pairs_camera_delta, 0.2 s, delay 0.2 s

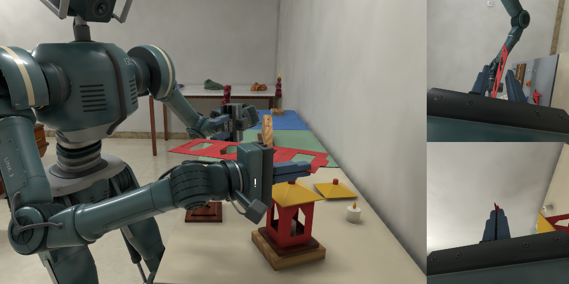R 161 49 565, 95 -11 30, 2 96 29, 1. L 5 -30 823, -51 25 -82, 6 97 25, 31. Base. Camera 510, -1 -95 -30

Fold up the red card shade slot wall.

R: position x=+0 y=+0 z=+0 rotation rx=+0.1 ry=+0.1 rz=+0.0 grip=-1 | L: position x=-18 y=+23 z=-24 rotation rx=+0.4 ry=-0.1 rz=+0.3 grip=-17 | base forward=+0 left=+0 turn_left=+0.0
